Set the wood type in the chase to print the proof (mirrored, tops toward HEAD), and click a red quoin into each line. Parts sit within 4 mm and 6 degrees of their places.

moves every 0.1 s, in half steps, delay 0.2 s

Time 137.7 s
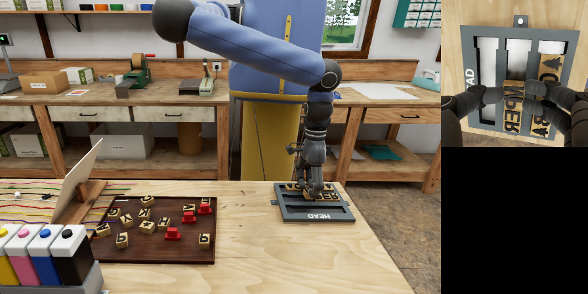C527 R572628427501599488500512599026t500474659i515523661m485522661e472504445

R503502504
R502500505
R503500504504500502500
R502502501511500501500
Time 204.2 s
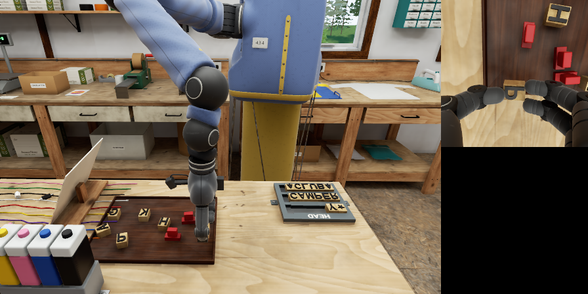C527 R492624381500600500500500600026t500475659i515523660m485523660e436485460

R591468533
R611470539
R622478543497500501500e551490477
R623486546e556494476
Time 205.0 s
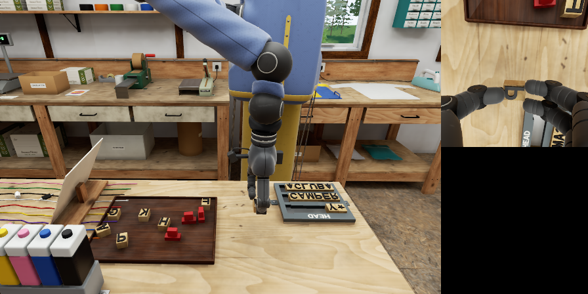C527 R531615395500600497500503600026t500475659i515523660m485523660e452479454

R621512545494500499500
R616518542494500499500
R602524539496500498500
R584526534496500498500e564526482
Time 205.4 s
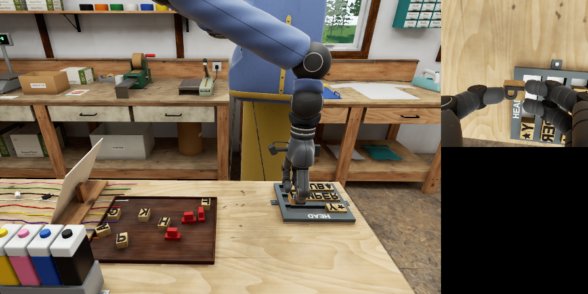C527 R557616405500600492501508600026t500475659i515523660m485523660e467482449

R563528523496500498500
R547528518
R526524512498500499500
R511514506
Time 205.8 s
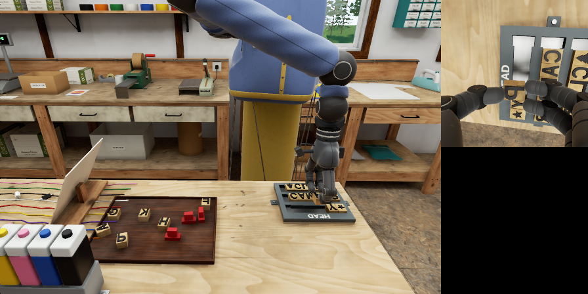C527 R576622411501599489502511599026t500475659i515523660m485523660e482487445

R504506502
hold
hold
hold
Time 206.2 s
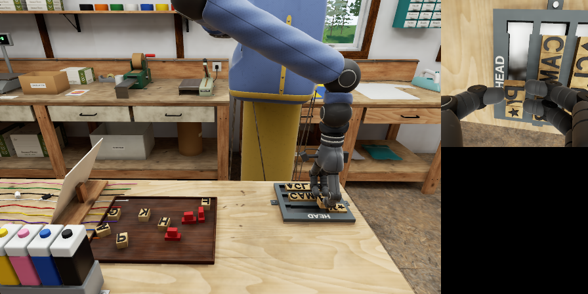C527 R579626413501599488502512599026t500475659i515523660m485523660e485490444

hold
hold
R499500502
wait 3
R502500501
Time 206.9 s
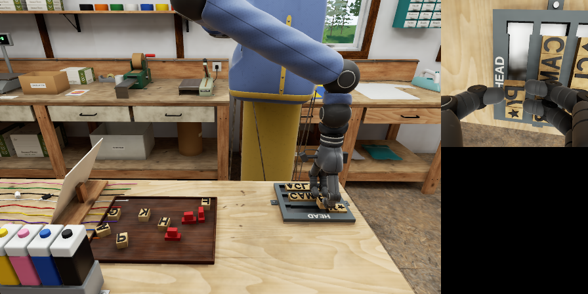C527 R579626413501599488502512599026t500475659i515523660m485523660e484490444

R504504500501498503500
R504508500500498504500
R504510502
R505510503
R504508502
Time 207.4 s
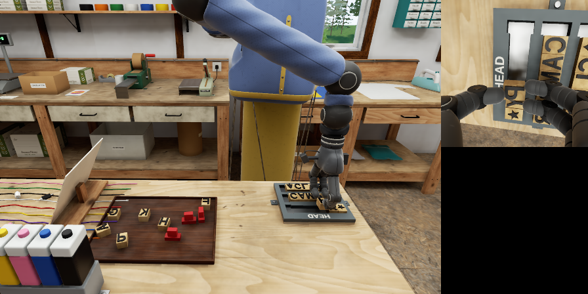C527 R579627413500599489501511599026t500475659i515523660m485523660e486491443

R504506502
R501502503
R502500505
R502498505502500501500
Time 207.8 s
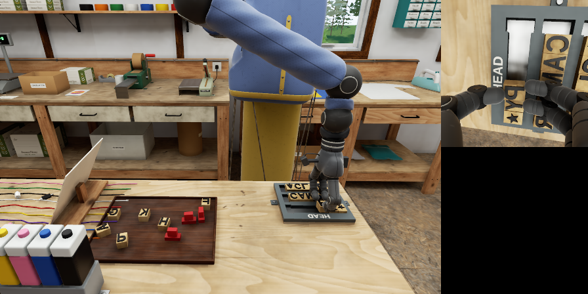C527 R579630413499599488501512599026t500475659i515523660m485523660e487492443

R503500504508500502500
R503502499513500500500
R502506496514500499500
R502506496512500499500
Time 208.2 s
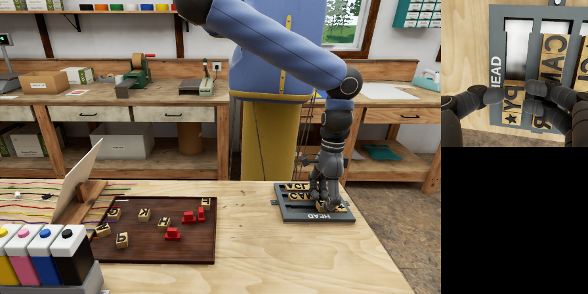C527 R579630413499600491501509600026t500475659i515523660m485523660e487493443

R504506497509500500500
R507504499
R509502500502500501500
R508500502
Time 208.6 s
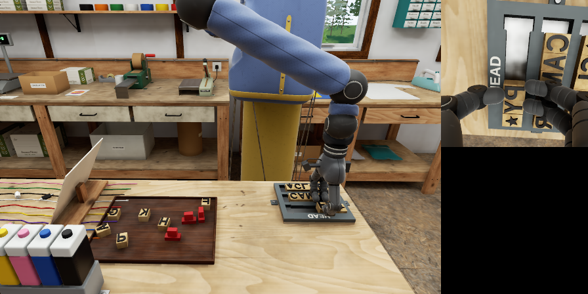C527 R580632413499600500501500600026t500475659i515523660m485523660e488496443

hold
Rt500505497i500497499m500497499
Rt500501500i500499500m500499500
Rt500499500i500501500m500501500
Rt500497500i500503500m500503500
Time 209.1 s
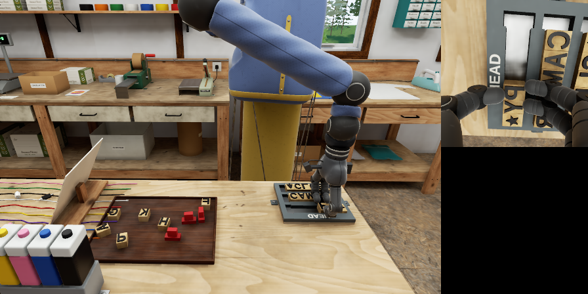C527 R580632413499600501501499600026t500475659i515523660m485523660e489496442

hold
hold
hold
R502498501
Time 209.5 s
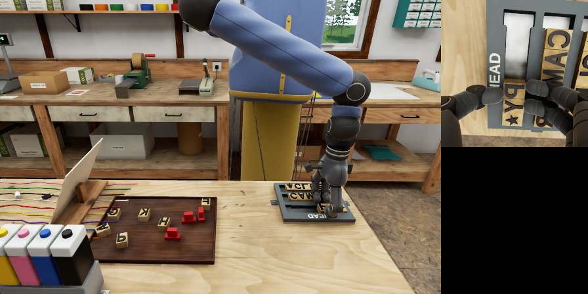C527 R581633413499600501501499600030t500472659i515525660m485525660e490496442

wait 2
R499486502
R494472499500498500500
R480456496e474466506
R458448493500496500500e460456510
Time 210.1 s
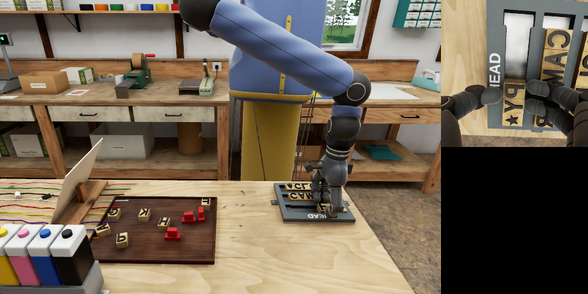C527 R581632413499600501501499600032t500472659i515526660m485526660e490496442

R429444484500496500500
R406448481500494500500
R392454478500494500500
R387464478500494500500
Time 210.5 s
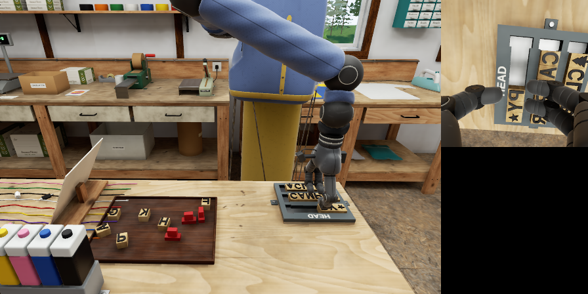C527 R572622411499600500498500600032t500472659i515526660m485526660e481487445

R384470476500494500500e413474530
R384476476500494500500e418474533
R384480474500494500500e423480533
R384486476502494501500e425486534
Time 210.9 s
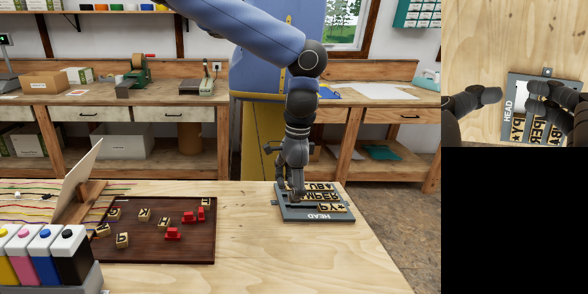C527 R547614405500600500493500600032t500472659i515526660m485526660e461479451

R384486476500492500500e429488535
R382490475500492500500e434492535
R384494476499494502500e439496533
R381496477499494502500e443498533
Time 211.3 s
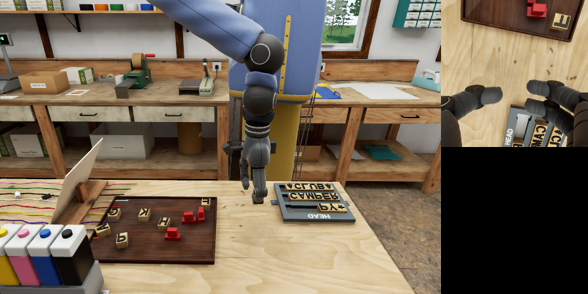C527 R521611399500600500488500599032t500472659i515526660m485526660e444475459

R382498475499492502500e449500532
R382500475500492500500e453504529
R384504476500494500500e452518526
R384506476499494502500e445540527
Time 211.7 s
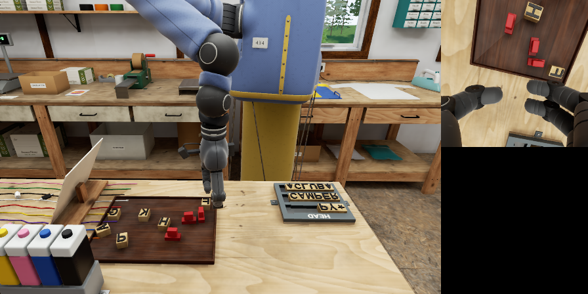C527 R495610393500600500482500598032t500472659i515526660m485526660e430473467

R384514476499494502500
R384516474499494502500
R390520477499496502500e464548517
R395524480499496502500e467552514
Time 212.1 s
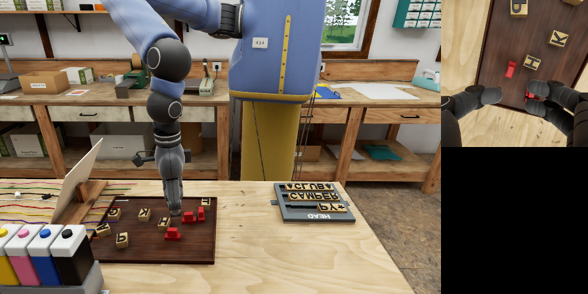C527 R472612388501600500478500598032t500472659i515526660m485526660e419478473

R407530484499496502500
R426530485499496502500
R449530489
R467530494499498502500e495540497
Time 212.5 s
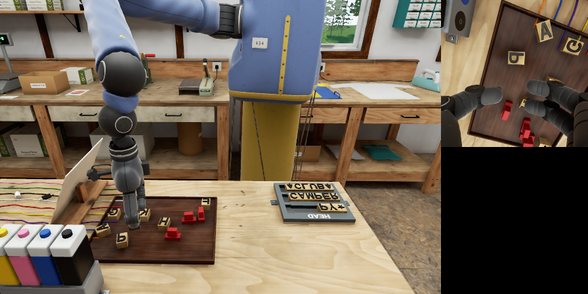C527 R446618383501600500474500597032t500472659i515526660m485526660e412486477

R483524498e495542497
R493516501e497536496
Re499522497
R504498502
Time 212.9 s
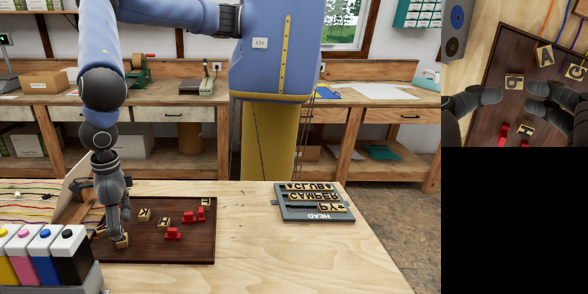C527 R437625381500600500472500596032t500472659i515526660m485526660e411492477

hold
hold
hold
hold
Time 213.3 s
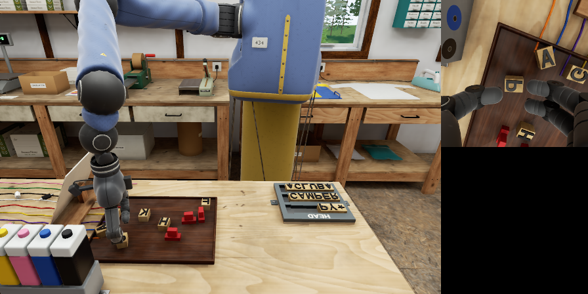C527 R437626381500600500473500596032t500472659i515526660m485526660e410494477

hold
R504496502
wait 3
R504506502
R504516502500498500500
R504522502
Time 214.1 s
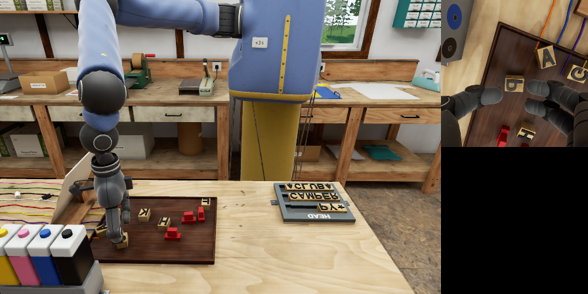C527 R437626381500600500473500596032t500472659i515526660m485526660e410494477

R502520501
R501516503
R501512503
R502508501
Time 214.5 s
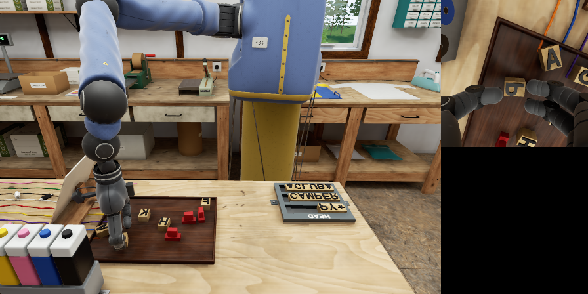C527 R437631381500600500472500596032t500472659i515526660m485526660e411497476

R502504501
hold
Rt500506500i500496500m500496500
Rt500507500i500495500m500495500
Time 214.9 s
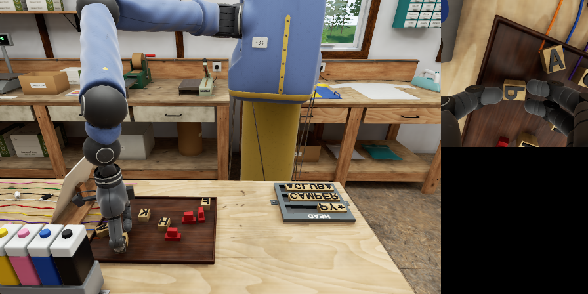C527 R437634381500600500472500596032t500472659i515526660m485526660e411499476

Ri500495500m500495500
Rt500500499i500499499m500499499
Rt500502497i500497498m500498498
Rt500504497i500496498m500496498
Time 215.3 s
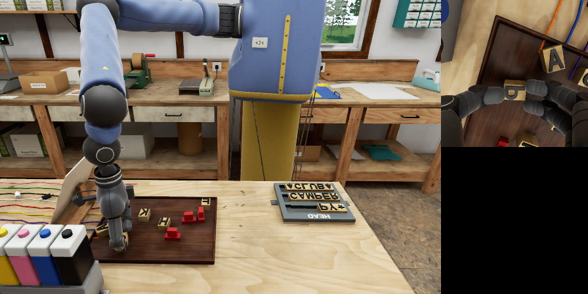C527 R437633381500600500472500596026t500475660i515524661m485524661e411499476

Rt500506497i500495498m500495498
R504492502
R504486502t500507497
R502474501
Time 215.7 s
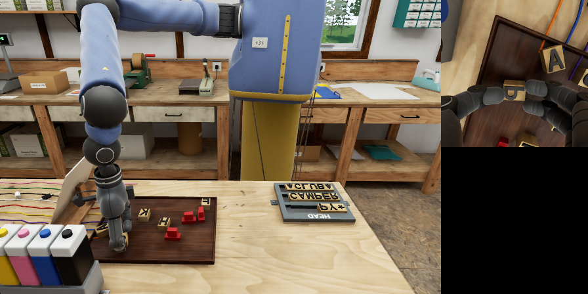C527 R437634381500600500472500596026t500475659i515523660m485523660e411499476

R502466501
R502462501
R504462502
R504474502
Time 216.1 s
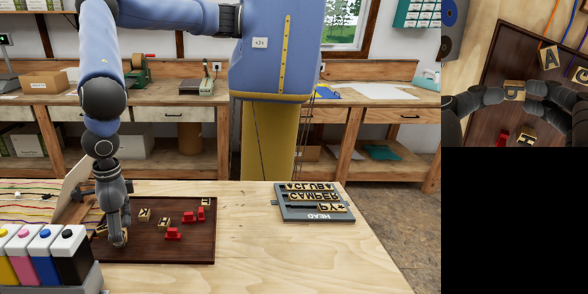C527 R437629381500600500472500596026t500475659i515523660m485523660e410496477

hold
R502498501
R502496501
R504494502
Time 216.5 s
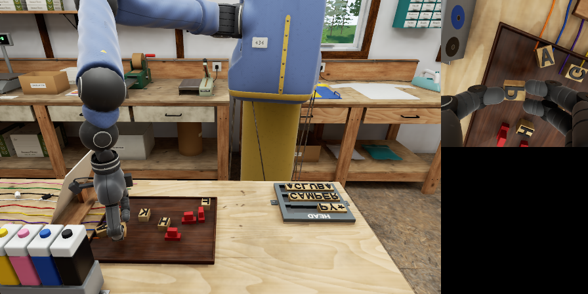C527 R437625381500600500472500596026t500475659i515523660m485523660e410494478

R507484504
R513474505500502500500
R534464509500504500500
R556458514500504500500
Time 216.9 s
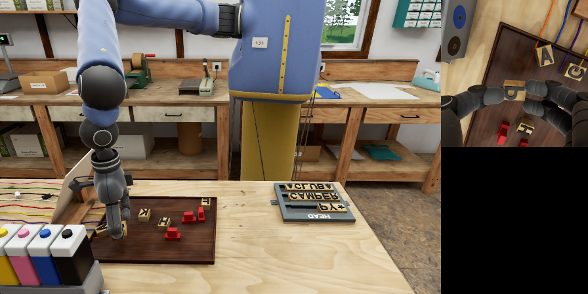C527 R438623381500600500472500596026t500475659i515523660m485523660e410493478

R585456519500504500500e517478489
R607462526500506500500e522480485
R619468528500506500500
R621474529500508500500
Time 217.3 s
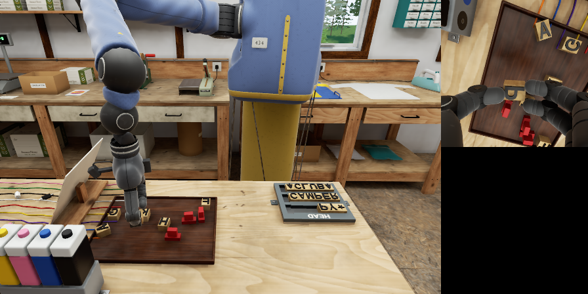C527 R452615384500600500475500597026t500475659i515523660m485523660e410488478

R621482529502508501500
R624486528503508499500
R623488530501508498500e543502466
R625490529500508500500e549500465
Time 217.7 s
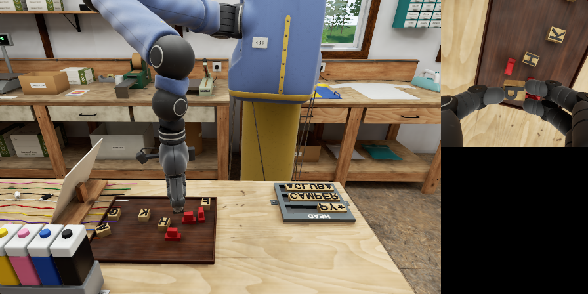C527 R477610390499600500481500598026t500475659i515523660m485524660e416486474

R624492528500508500500e552506462
R624496531498508499500e555512461
R623500530498508499500e557512462
R624504531496506498500
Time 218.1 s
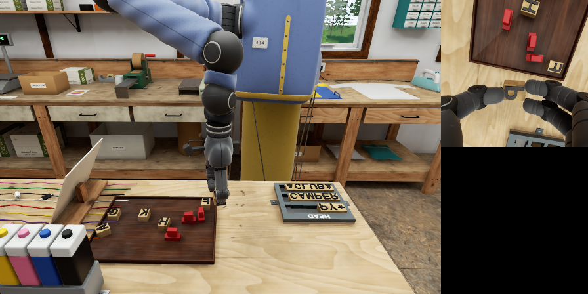C527 R504609396499600499487501599026t500475659i515523660m485523660e427485466

R624506531496506500500
R623508530494508499500
R623512530494508499500
R620516531494506499500e579522463
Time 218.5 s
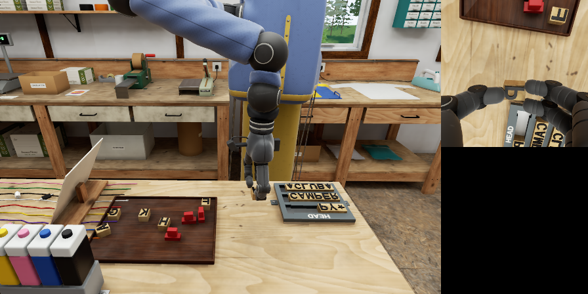C527 R530611403499600496492504600026t500475659i515523660m485523660e440488458

R618522530494506499500e583524465
R613526527494506499500e581528468
R599532524494504499500e571532474
R580532520494504499500e561530480
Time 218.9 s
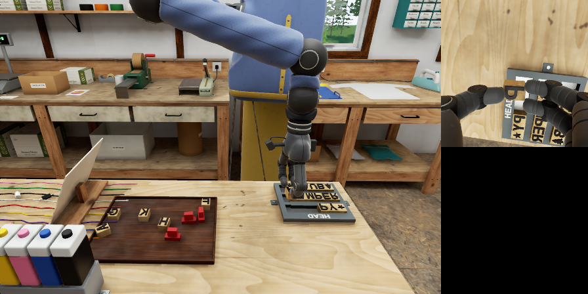C527 R556615409500600492498508600026t500475659i515523660m485524660e458492450

R557536517
R537532511496502498500
R520526506
R510516503
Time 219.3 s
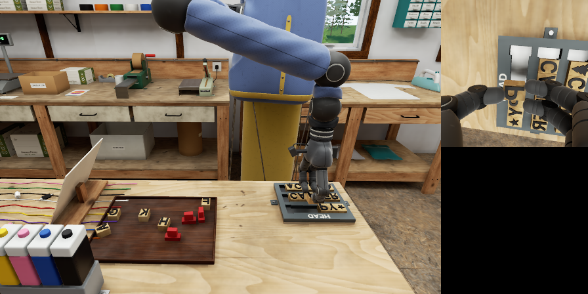C527 R571623412500599489500511599026t500475659i515523660m485523660e472498445

R504506500500500500500
hold
hold
hold
